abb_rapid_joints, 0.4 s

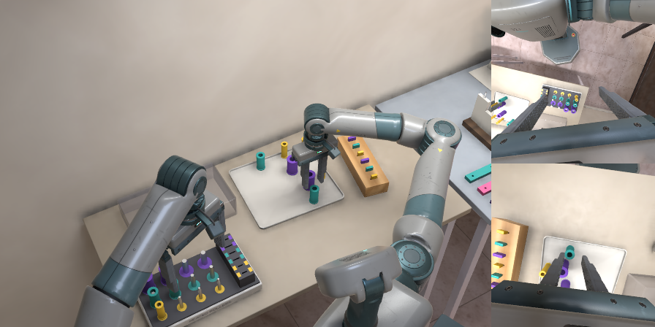R joints 96 75 -87 112 -85 97 -118, 499 -468 109, 0 1 -100, 41 91 0, 43. L joints 145 32 -88 101 144 -108 80, 369 131 489, 0 0 -100, 0 100 0, 128. Torso joints 613. Base. Camera -198 573 1550, 46 -49 -74, -76 -65 -4
T_ROB_R: MoveAbsJ [95.8,75.0,-87.1,112.2,-85.3,97.1,-118.4], vmax, fine, tool0;
T_ROB_R: g_MoveTo 42.7;
T_ROB_L: MoveAbsJ [144.6,31.9,-87.6,101.5,143.6,-107.7,79.8], vmax, fine, tool0;
T_ROB_L: g_MoveTo 128.0;
Set_torso [613.2];
Set_base [0.0,0.0,0.0];

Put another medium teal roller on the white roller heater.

T_ROB_R: MoveAbsJ [94.1,76.0,-87.7,112.0,-86.9,95.5,-119.7], vmax, fine, tool0;
Set_base [-0.1,0.0,0.0];
